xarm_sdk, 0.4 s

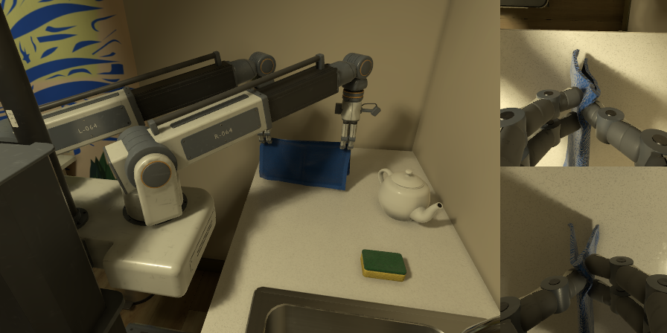R 451 -636 171, 0 0 -100, -100 3 0, 0, tips 0 -7 142, 12 9 145, -12 10 145. L 458 -379 172, 5 -5 -100, 100 -2 5, 0, tips 0 8 146, 12 -8 147, -12 -8 147. Camera -500 -517 622, 85 17 -50, 19 -98 -2
right.set_servo_cartesian([450.8, -635.7, 171.2, 179.9, -0.1, -91.6])
right.set_gripper_position(0)
right.move_thumb(0.0, -6.7, 141.9)
right.move_index(11.5, 9.1, 145.1)
right.move_middle(-11.5, 9.6, 145.0)
left.set_servo_cartesian([458.1, -378.6, 172.5, 177.3, 3.0, 88.4])
left.set_gripper_position(0)
left.move_thumb(0.0, 7.6, 145.7)
left.move_index(11.5, -8.2, 146.5)
left.move_middle(-11.5, -8.2, 146.8)

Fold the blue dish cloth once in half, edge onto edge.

right.set_servo_cartesian([482.3, -636.6, 179.7, 179.9, -0.1, -91.6])
right.move_thumb(0.0, 9.3, 133.8)
right.move_index(11.5, -5.4, 138.7)
right.move_middle(-11.5, -5.2, 138.8)
left.set_servo_cartesian([489.8, -379.0, 181.2, 174.1, 6.6, 88.2])
left.move_thumb(0.0, -18.2, 130.3)
left.move_index(11.5, 11.0, 137.1)
left.move_middle(-11.5, 12.2, 136.3)
